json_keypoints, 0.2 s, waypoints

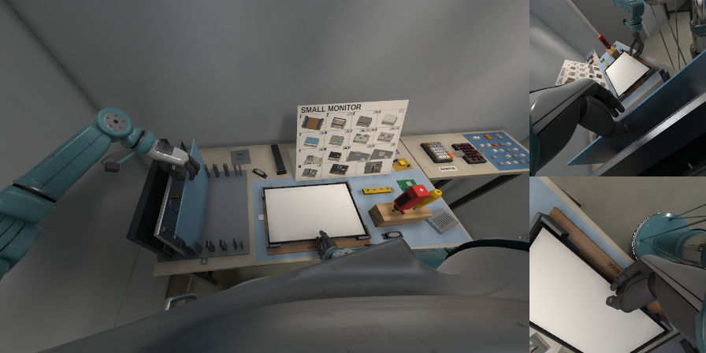R 239 -272 51, 88 -16 -44, -43 9 -90, 12, tips 15 33 125, 21 60 125, 5 60 125. L 491 132 236, 0 0 -100, 18 98 0, 20, tips 15 -29 124, 21 -64 125, 4 -65 125. Base. Head -16 54. Camera 95 -19 714, 56 -16 -81, -27 -96 0
{"right": {"points": [133.5, -251.9, 103.7, 246.3, -272.9, 65.1, 232.6, -270.1, 36.6], "thumb": [14.8, 32.9, 124.8], "index": [20.8, 59.8, 125.2], "middle": [4.6, 59.6, 124.8]}, "left": {"points": [491.5, 132.4, 355.6, 495.0, 152.1, 235.6, 487.6, 112.5, 235.6], "thumb": [15.5, -29.1, 124.2], "index": [20.8, -64.2, 125.4], "middle": [3.7, -64.6, 125.1]}, "base": [0.0, 0.0, 0.000], "head": [-0.272, 0.951]}

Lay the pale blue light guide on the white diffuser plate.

{"right": {"points": [134.4, -252.0, 102.9, 247.5, -273.1, 64.9, 233.4, -270.3, 35.5], "thumb": [14.8, 33.1, 124.8], "index": [20.8, 59.9, 125.2], "middle": [3.7, 61.9, 125.9]}, "left": {"points": [491.4, 132.3, 339.6, 495.0, 152.1, 219.6, 487.6, 112.5, 219.6], "thumb": [15.6, -29.2, 124.3], "index": [20.8, -63.7, 125.6], "middle": [3.7, -65.4, 125.2]}}
